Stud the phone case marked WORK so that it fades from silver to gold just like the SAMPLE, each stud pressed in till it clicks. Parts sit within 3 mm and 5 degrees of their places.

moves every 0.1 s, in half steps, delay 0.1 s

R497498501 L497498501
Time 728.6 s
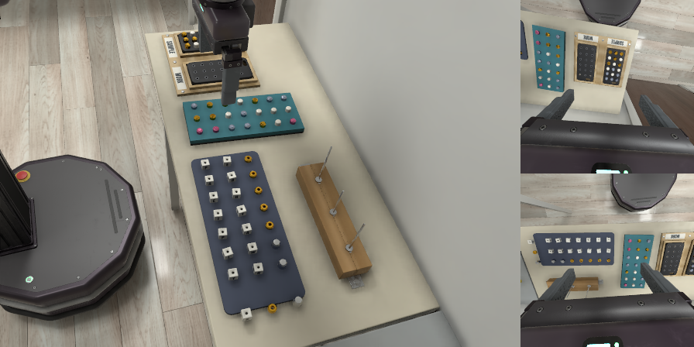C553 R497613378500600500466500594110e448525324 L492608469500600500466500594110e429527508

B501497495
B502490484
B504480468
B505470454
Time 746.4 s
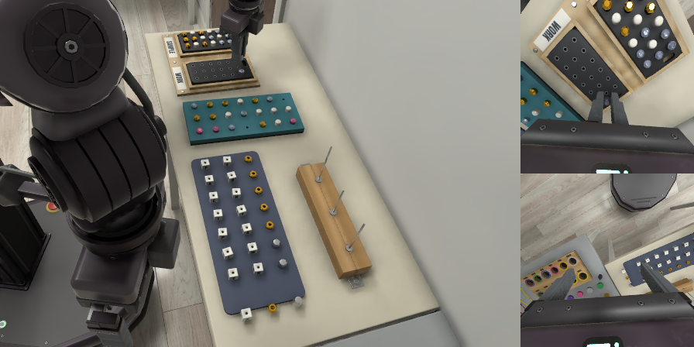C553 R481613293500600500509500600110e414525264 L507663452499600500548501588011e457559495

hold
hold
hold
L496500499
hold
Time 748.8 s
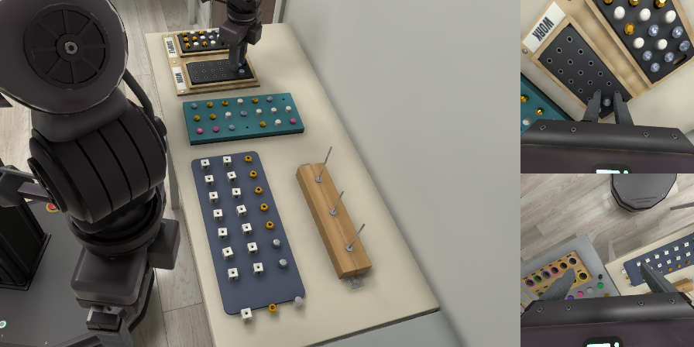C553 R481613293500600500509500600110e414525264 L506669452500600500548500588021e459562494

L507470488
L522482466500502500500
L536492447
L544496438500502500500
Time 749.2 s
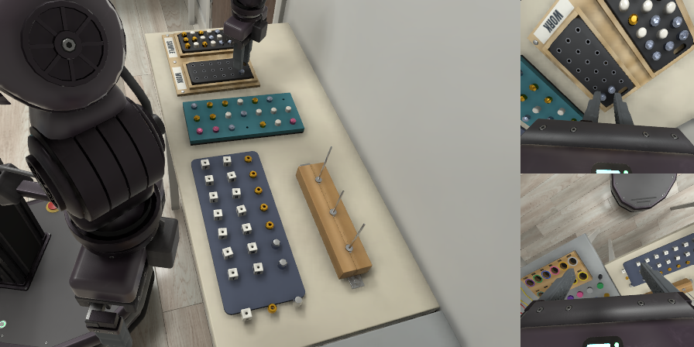C553 R481612294500600500509500600110e414525264 L510664447500600500549500587021e460561493

L546498436501504498500e551498440
L544500436e549496435
L540500442500504500500
L534502451
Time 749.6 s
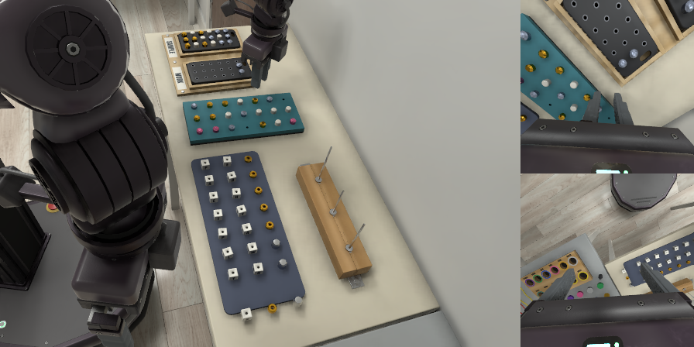C553 R481613293500600500509500600110e414525264 L519664435500600500550500587021e471560480

L521502467498502499500
L507500488
L500500500
hold
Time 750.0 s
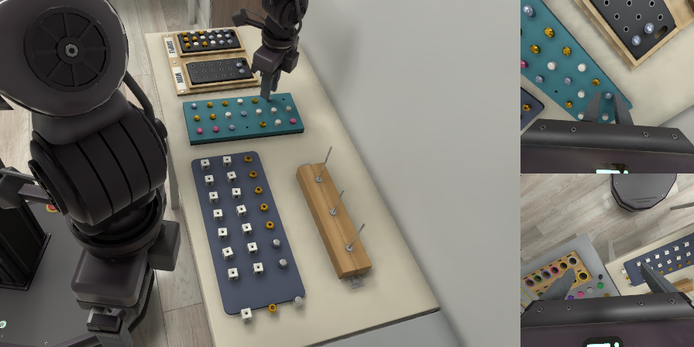C553 R481613293500600500509500600110e414525264 L524665427500600500552500586021e476561473

hold
hold
L499514502
L499530502
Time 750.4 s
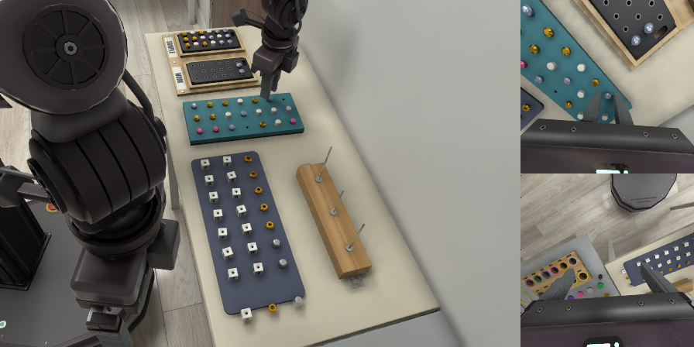C553 R481613293500600500509500600110e414525264 L525665427500600499552501586021e476561473

L497528501
L497516501
hold
hold
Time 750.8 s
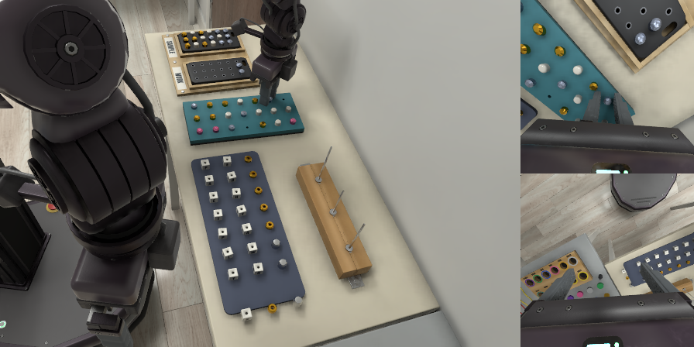C553 R481613293500600500509500600110e414525264 L525670427500600500552500586021e477564471

hold
L497502501500500500479
hold
hold
hold
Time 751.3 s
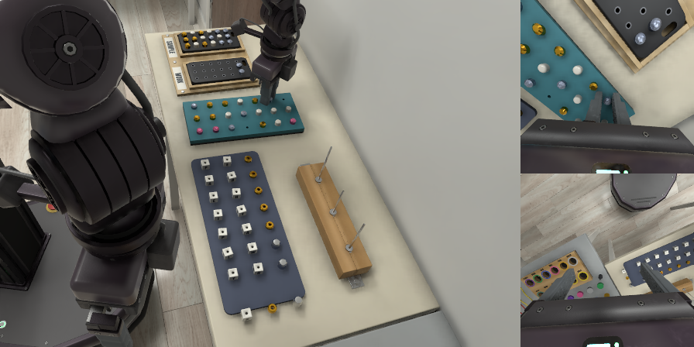C553 R481613293500600500509500600110e414525264 L525670427500600500552500586012e477564471

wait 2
L497492501
L497474501
L488460515
L469458542500498500500
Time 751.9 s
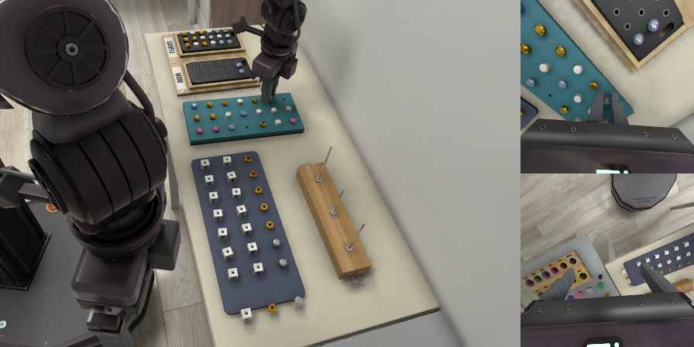C553 R481613293500600500509500600110e414525264 L525668427500600500552500586011e476563472

L456470564
L449484577500496500500e455488562
L447496580e448488561
L448502578500498500500
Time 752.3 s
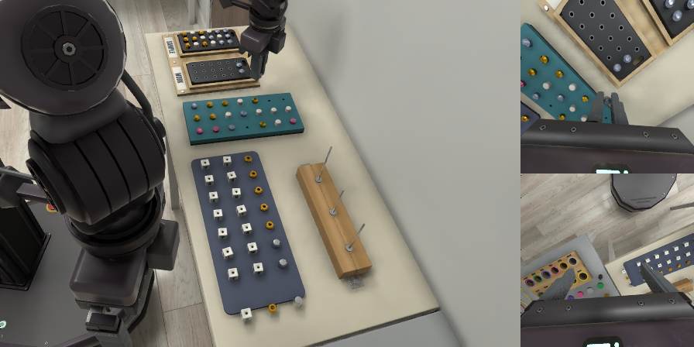C553 R481613293500600500509500600110e414525264 L516662439500600500550500587011e467559485

L453504572500496500500
L460504559
L471502540502498501500
L487500516
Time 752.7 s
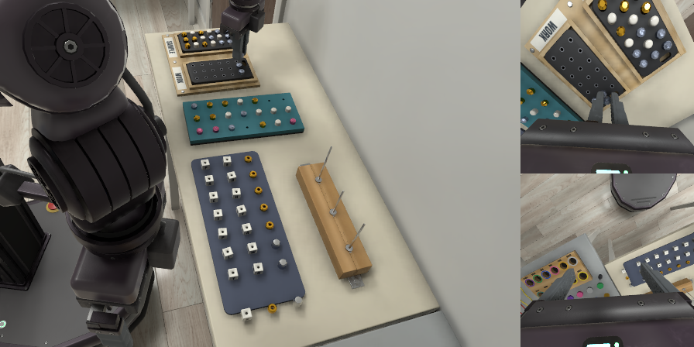C553 R481613293500600500509500600110e414525264 L506662455501600499548500588011e455560497

hold
hold
hold
hold
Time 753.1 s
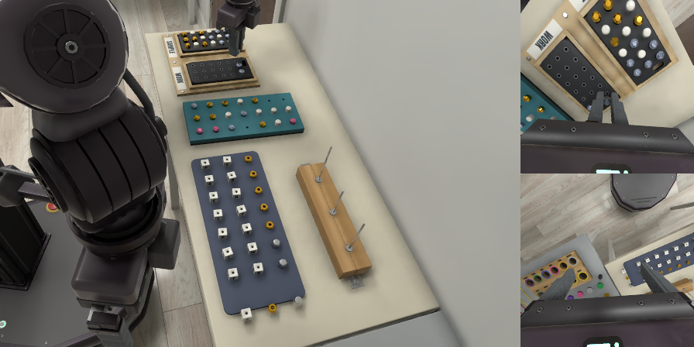C553 R481613293500600500509500600110e414525265 L505663457500600500548500588011e453560498

L497516501
L497530501
L497526501
L500514500
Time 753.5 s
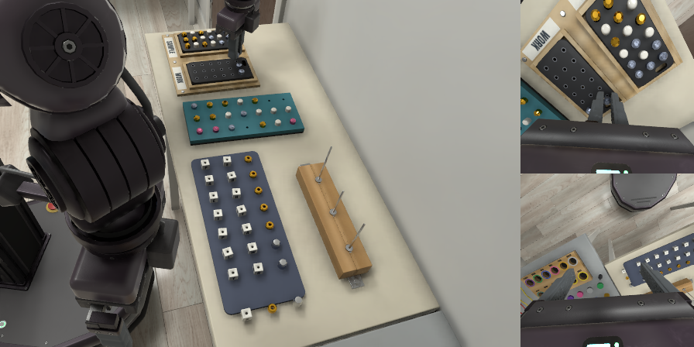C553 R481613293500600500509500600110e414525264 L505666457500600500548500588011e454561498

L498508499e506514496
L498506499e502512501
L497502501e503506499
hold
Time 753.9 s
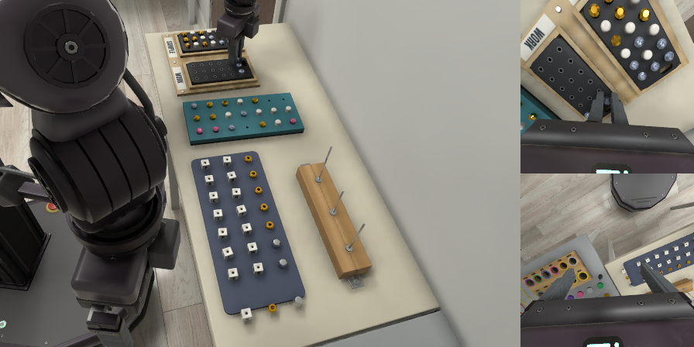C553 R481613293500600500509500600110e414525264 L505669457500600500548500588011e454563498

hold
hold
L497502501500500500510
hold
hold
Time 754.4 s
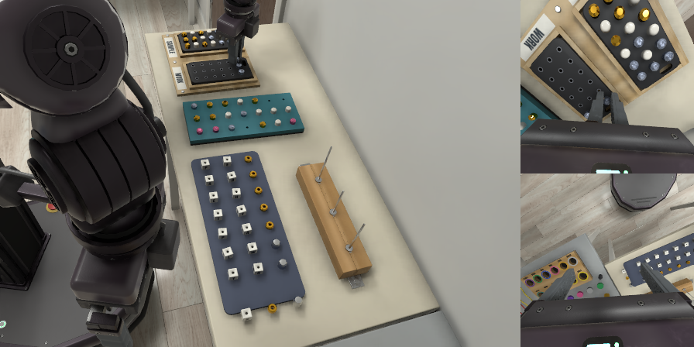C553 R481613293500600500509500600110e414525264 L505669457500600500548500588011e454564498

hold
L498496499
L498482499
L500468494
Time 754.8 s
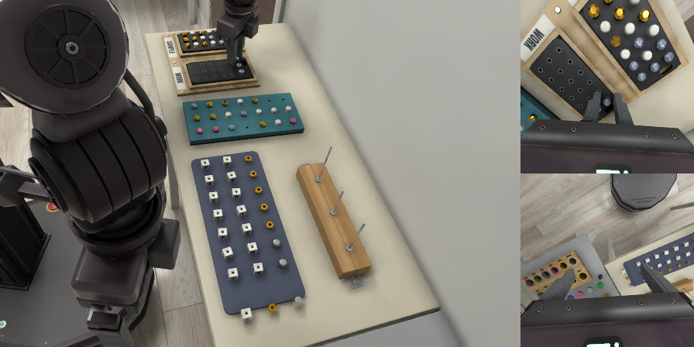C553 R481613293500600500509500600110e414525264 L505668457500600500548500588021e454564498

L502474468
L505488442500502500500
L508496424
L510496414500502500500
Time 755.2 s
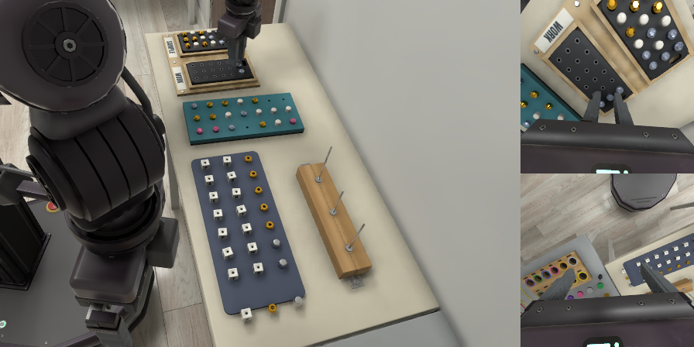C553 R481613293500600500509500600110e414525264 L506664448500600500548500587021e457562496

L508498413500504500500e554496444
L508498413
L507500415500502500500
L507502417
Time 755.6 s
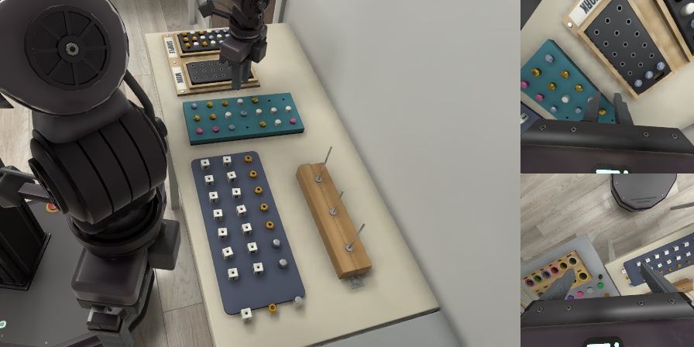C553 R481613293500600500509500600110e414525264 L508664432500600500550500587021e468562485

L507502428498502499500
L505502444498504499500
L501500470
L498500493
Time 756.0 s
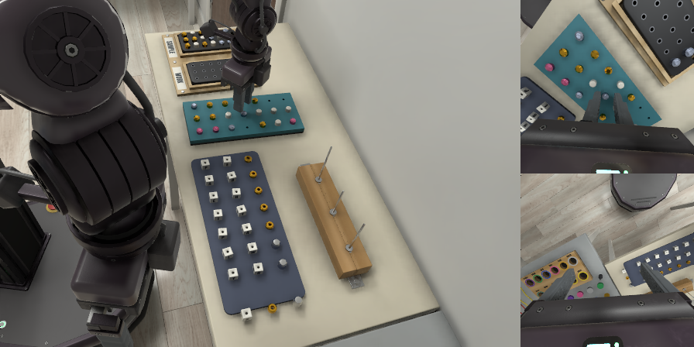C553 R481613293500600500509500600110e414525264 L510665414500600500552500585021e476564473

hold
hold
hold
hold
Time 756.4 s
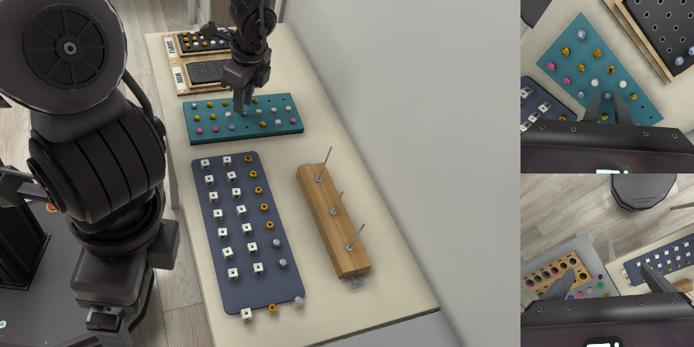C553 R481613293500600500509500600110e414525264 L510665414500600500552500585021e476564472

hold
L499500502
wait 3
L497514501e504502489
L497530501
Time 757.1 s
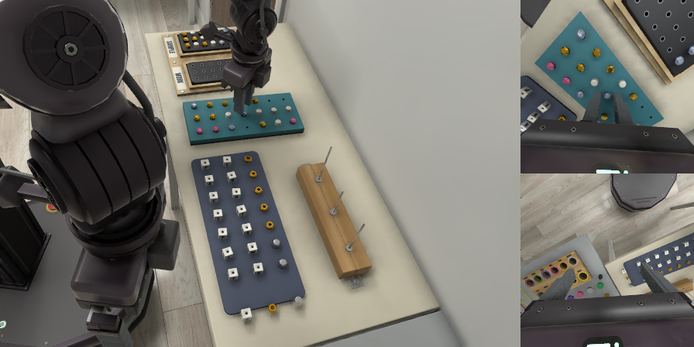C553 R481613293500600500509500600110e414525264 L510665414500600500552500585021e476564472

L499526502
L499514502
hold
hold
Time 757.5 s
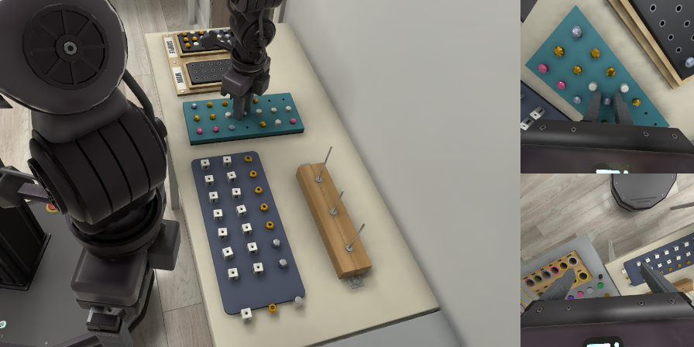C553 R481613293500600500509500600110e413526265 L510670414500600500552500585021e477566471

hold
L497502501500500500479
hold
hold
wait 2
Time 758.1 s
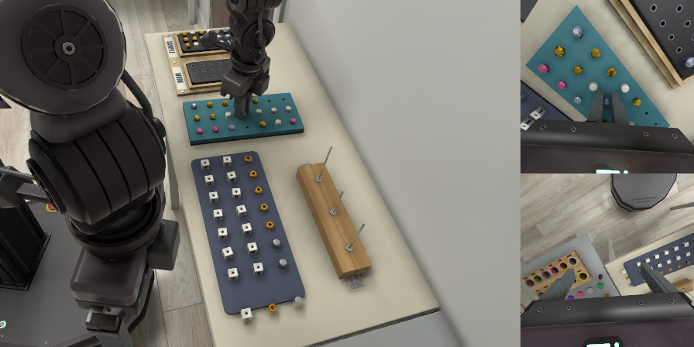C553 R481613293500600500509500600110e413526265 L510670414500600500552500585011e477566471

hold
L499492502
L499474502
L495460518
L487460544500498500500
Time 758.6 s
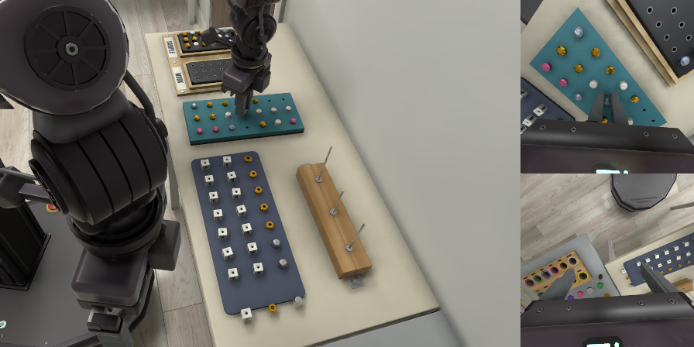C553 R481613293500600500509500600110e413526265 L511667415500600500552500585011e477565472

L483470566500496500500
L480484578e461488556
L479496582500498500500e461490551
L480502580500496500500
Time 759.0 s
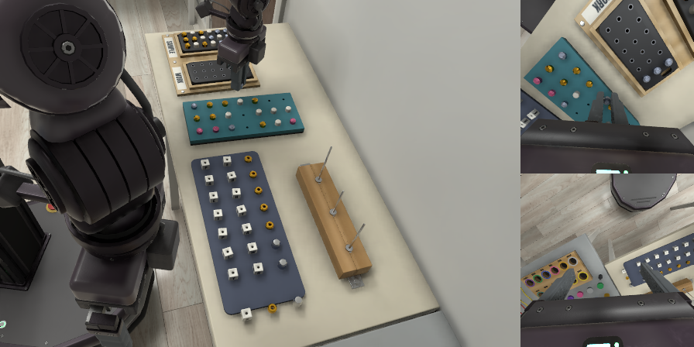C553 R481613293500600500509500600110e413526265 L507662427500600500550500586011e469562483

L482504573500496500500
L484506563
L490502541500498500500
L493500517
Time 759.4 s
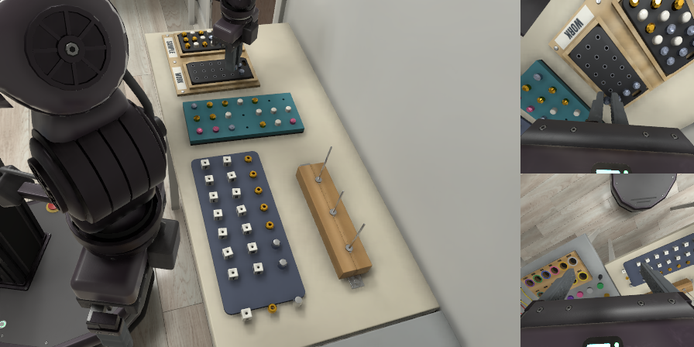C553 R481613293500600500509500600110e414525264 L504663444500600500548500588011e460562494

hold
hold
hold
hold
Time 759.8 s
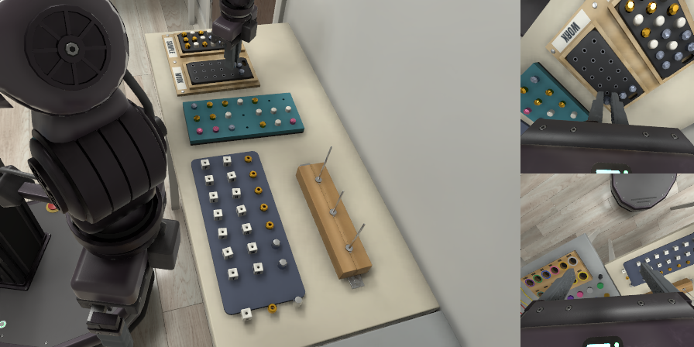C553 R481613293500600500509500600110e414525264 L503663445500600500548500588011e458562495

L499516502
L499532502
L497528501
L498514499
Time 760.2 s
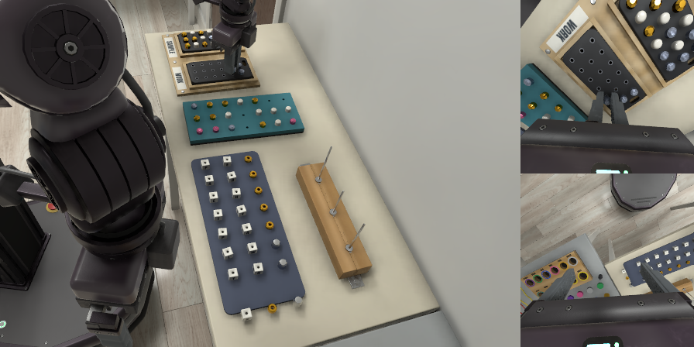C553 R481613293500600500509500600110e414525264 L503666445500600500548500588011e459563494

L497506501
L497504501
hold
L498502499
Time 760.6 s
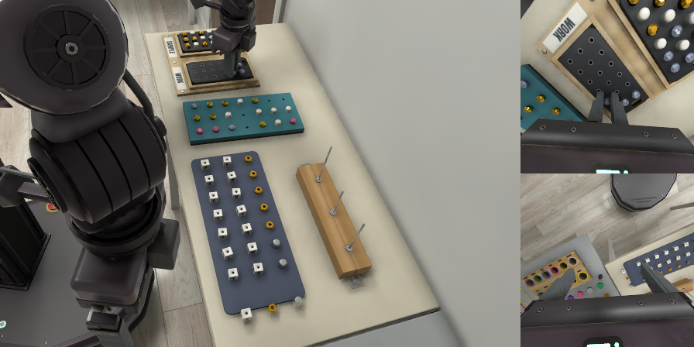C553 R481613293500600500509500600110e414525264 L503669445500600500548500588011e459564494

hold
hold
L497502501500500500510
hold
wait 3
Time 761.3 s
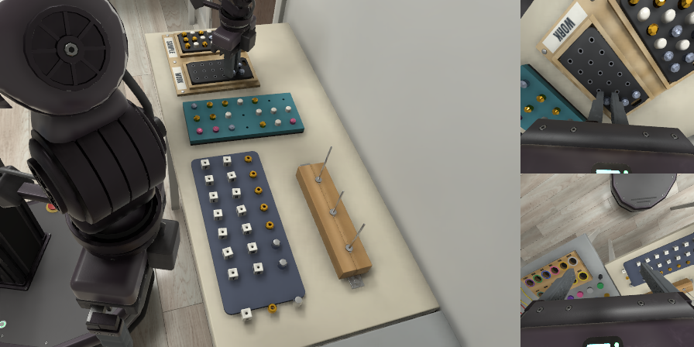C553 R481613293500600500509500600110e414525264 L503669445500600500548500588018e459564494

hold
L500490500
L500474500
L513470488
L541482467500502500500e542486458
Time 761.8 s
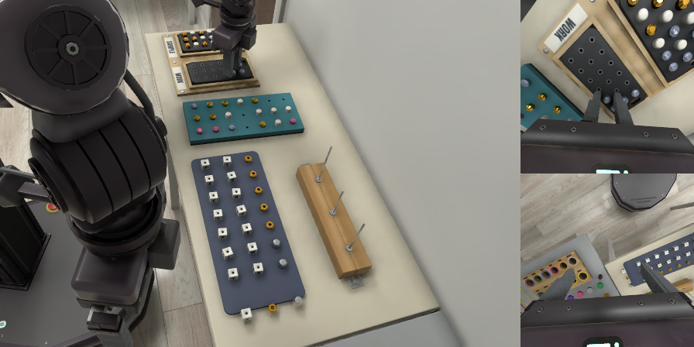C553 R481613293500600500509500600110e414525264 L503668445500600500548500588021e459564494

L565492448e563494432
L580494439500504500500e564500424
L581498435e560506416
L582498433500502500500e559510405
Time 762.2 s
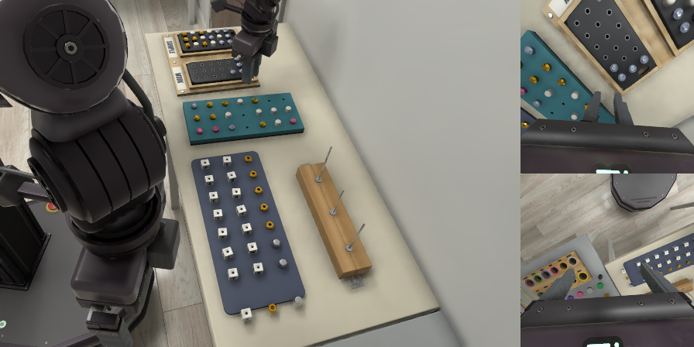C553 R481613293500600500509500600110e414525264 L516664435500600500549500587021e470562483

L573500440501504498500e548512409
L559502452e536510424
L537504471
L515502489
